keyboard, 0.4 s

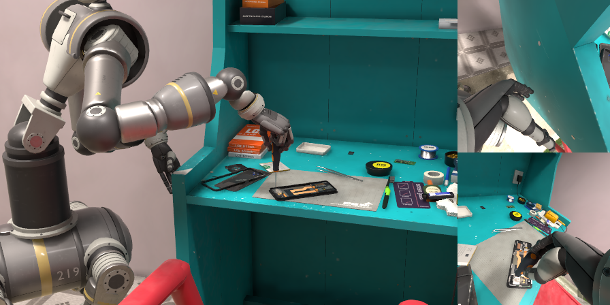R 97 537 1536, 4 97 25, 99 0 -13, 14, tips 13 25 104, 21 52 106, 6 50 105, -8 37 47, -18 35 42. L -156 679 1697, 25 41 -88, -31 -83 -47, 81, tips 13 10 103, 18 -89 104, 3 -89 105, -11 -90 102, -24 -88 86. Camera 1407, -1 34 94, 100 3 0

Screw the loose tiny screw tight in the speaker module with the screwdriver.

R> a3 e15 x14
